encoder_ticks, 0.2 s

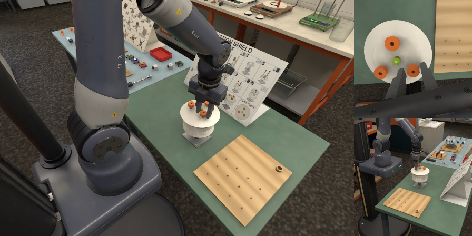R joints 5 21 111 0 48 162, 392 -28 180, 0 0 -100, 22 -98 0, 31. Torso joints 584. Base. Camera 11 -330 644, 45 52 -72, 77 -64 2
2104,2286,3309,2047,2597,3896,31,584,0,0,2048

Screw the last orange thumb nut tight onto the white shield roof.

2105,2286,3310,2046,2597,3861,38,584,0,0,2048
